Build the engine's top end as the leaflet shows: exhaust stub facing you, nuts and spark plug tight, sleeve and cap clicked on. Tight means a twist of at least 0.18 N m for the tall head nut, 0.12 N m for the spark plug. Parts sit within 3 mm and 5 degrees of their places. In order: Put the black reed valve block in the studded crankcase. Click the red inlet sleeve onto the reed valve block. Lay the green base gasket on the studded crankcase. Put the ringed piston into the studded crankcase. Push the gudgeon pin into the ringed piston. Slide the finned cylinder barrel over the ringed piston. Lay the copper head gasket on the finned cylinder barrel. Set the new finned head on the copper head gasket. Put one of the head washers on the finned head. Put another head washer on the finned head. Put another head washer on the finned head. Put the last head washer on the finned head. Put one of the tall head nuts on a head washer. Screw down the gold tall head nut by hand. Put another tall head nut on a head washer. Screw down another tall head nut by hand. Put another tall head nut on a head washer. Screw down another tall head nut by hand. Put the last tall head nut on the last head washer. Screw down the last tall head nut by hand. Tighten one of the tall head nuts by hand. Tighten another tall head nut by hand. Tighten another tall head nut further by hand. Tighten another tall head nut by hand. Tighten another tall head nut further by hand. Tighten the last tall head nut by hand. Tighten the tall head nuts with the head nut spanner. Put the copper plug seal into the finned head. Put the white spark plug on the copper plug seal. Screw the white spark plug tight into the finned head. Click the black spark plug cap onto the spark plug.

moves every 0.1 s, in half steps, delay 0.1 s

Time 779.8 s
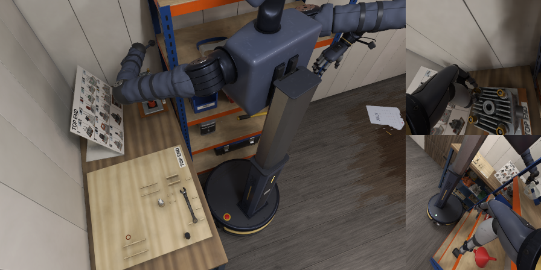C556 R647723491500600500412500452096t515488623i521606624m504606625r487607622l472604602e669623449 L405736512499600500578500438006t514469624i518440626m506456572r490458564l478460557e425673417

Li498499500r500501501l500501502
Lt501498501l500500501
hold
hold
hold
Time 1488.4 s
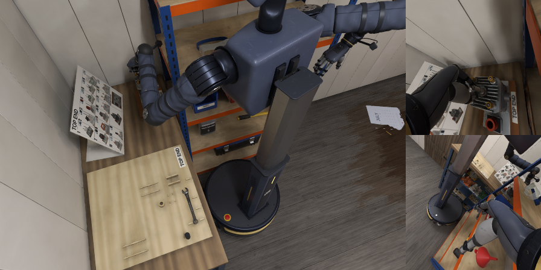C556 R648723490500600500412500453096t515488623i521606624m504606625r487607622l472604602e670623447 L415732506501600501578500438000t515464625i516441626m506457574r490460566l478461560e447703412

Lt501490496i502513496m500500497r500500497
L500498502500518500500m500500497r500500497l501500497
L502500501500562500500t501489496m500500497r500500497
L502500501500598500500m500500497r500500497l500500498
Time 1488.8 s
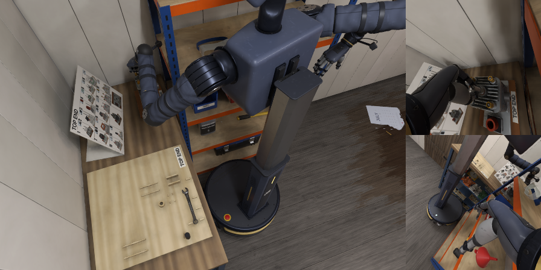C556 R648723490500600500412500453096t515488623i521606624m504606625r487607622l472604602e670623447 L415732506501600500575500434000t515463624i516442626m506456572r490460563l479461557e447702412

L504500501500606498500i502512496m500500497r500500497l500500498
L504500501500604498500m500500497r500500497l500500498e466464502
L508500500500602498500m500500497r500499497l500499498e468458520
L510500500500602498500m500500497l500499498e461442534
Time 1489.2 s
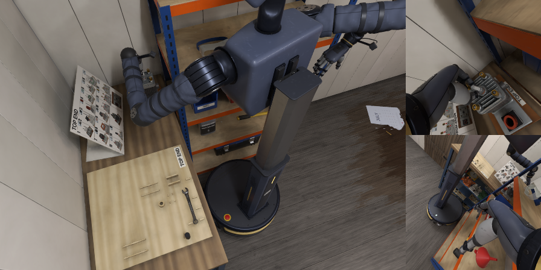C556 R648723490500600500412500453096t515488623i521606624m504606625r487607622l472604602e670623447 L414732506501600499510499401000t515462624i516441626m506456568r490460560l479460555e438694407

L508500498500602498500e472444558
L507500496500604498500t504489497m500500497r500499498l500499498
L509500494500602498500
L509500494498596499500
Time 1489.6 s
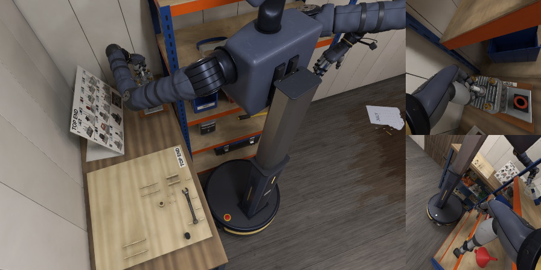C556 R648723490500600500412500453096t515488623i521606624m504606625r487607622l472604602e670623447 L415732507500600499439499421000t514463624i516441626m506456565r490459557l478459552e432683420

L507500494498588499500m500499499r499498499
L506500492498558499500
L506500490496524499500
hold
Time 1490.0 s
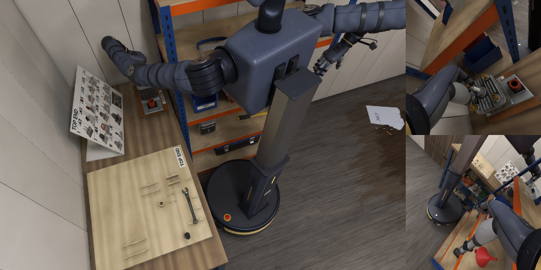C556 R648723490500600500412500453096t515488623i521606624m504606625r487607622l472604602e670623447 L415732507500600500405500469000t514464625i516442626m506455563r490457556l478459551e436673440

L504500491
L504500491498500500500
hold
hold
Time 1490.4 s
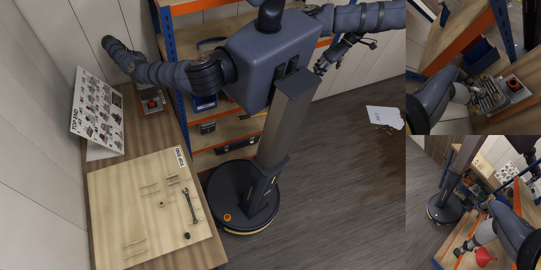C556 R648723490500600500412500453096t515488623i521606624m504606625r487607622l472604602e670623447 L415732507500600500404500471000t513464625i516442626m506455563r490457556l478459551e436672442

Lt506487496
hold
hold
L501498498500500500500
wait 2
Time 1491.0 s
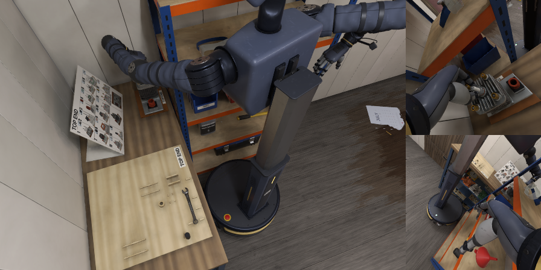C556 R648723490500600500412500453096t515488623i521606624m504606625r487607622l472604602e670623447 L415732507500600500404500471000t514464625i516442626m506455563r490457556l478459551e436672442

hold
L500498498500500500500
L501498498
L501498498
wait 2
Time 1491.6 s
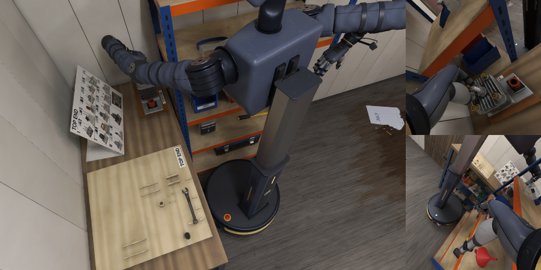C556 R648723490500600500412500453096t515488623i521606624m504606625r487607622l472604602e670623447 L415732507499600501404500471000t515464625i516442626m506455563r490457556l478459551e436672442

L500500500500500500500
hold
L501498498
hold
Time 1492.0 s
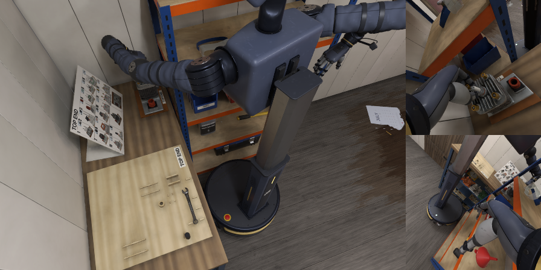C556 R648723490500600500412500453096t515488623i521606624m504606625r487607622l472604602e670623447 L415732507499600501404500471000t515464625i516442626m506455563r490457556l478459551e437671443

Lt503491497i501508497
Lt501497499i500502499
Lt500501500i500499500
Lt501502500i500498500
Lt501503500i500497500
L500500500t501504500i500496500m500500501
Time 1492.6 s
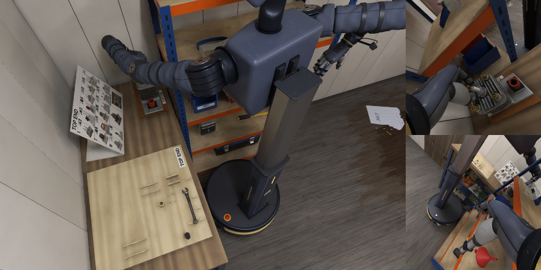C556 R648723490500600500412500453096t515488623i521606624m504606625r487607622l472604602e670623447 L415732507499600501404500471003t515466625i516441626m506455563r490457556l478459551e437672442

Lt500505500i499495500m500499504r500501502l500501504
Lm500501507r500502506l500501503
Lt500502500m500501504r500501504l501502506
Lm500501506r500501506l501501504
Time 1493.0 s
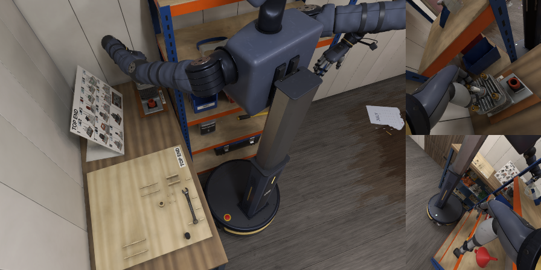C556 R648723490500600500412500453096t515488623i521606624m504606625r487607622l472604602e670623447 L415732507499600501404500471011t515471625i515435626m506455567r490458558l478459554e437672442

Lm500501504r500501505l500500503
Lm500501504r500502503l500500502
Lm500500502r500500502
hold
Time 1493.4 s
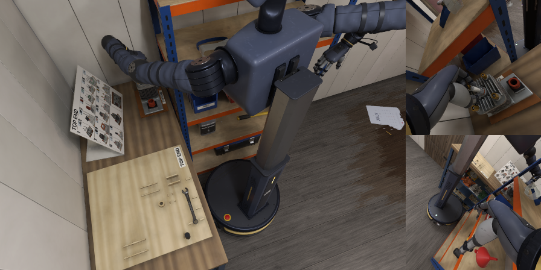C556 R648723490500600500412500453096t515488623i521606624m504606625r487607622l472604602e670623447 L415732507499600501404500471011t515472625i515435626m507457573r490460565l478461559e437672442

Ll501500501
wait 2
L501502496496470499500
L502502491493440497500
L503502485497428497500
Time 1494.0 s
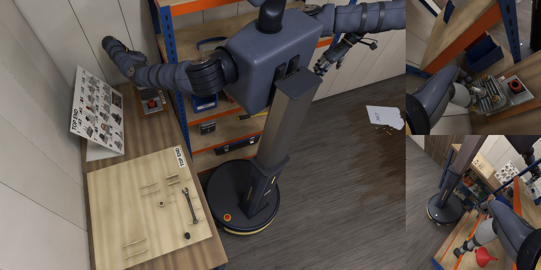C556 R649723490500600500412500453096t515488623i521606624m504606625r487607622l472604602e670623447 L416733507500600499410499457011t515472625i515435626m507457574r490459566l479461560e436674439

L502500489500416498500
L499500494500400500500
L502500500502394500500e504544403
L504500501502396500500e533564433
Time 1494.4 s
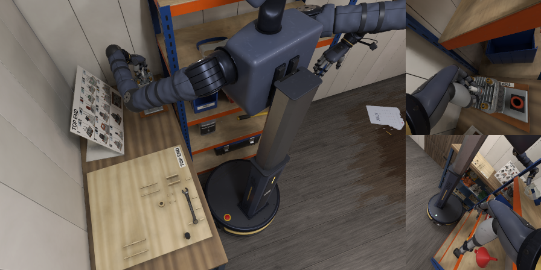C556 R648723490500600500412500453096t515488623i521606624m504606625r487607622l472604602e670623447 L415732505501600498456499410011t515472625i515435626m507457574r490459566l479461560e433685417

L500500502502396500500e553574463
L496500499500394500500
L496500499500394502500e547548499
L498502500500390502500
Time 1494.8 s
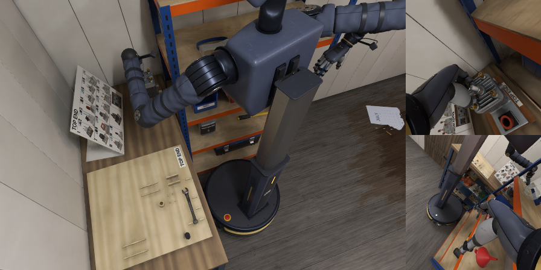C556 R649723490500600500412500453096t515488623i521606624m504606625r487607622l472604602e670623447 L416732505503600501532500405011t515472625i515434626m507457574r490459566l479461560e441698407

L500502500500404500500
L500500500498446500500
hold
hold
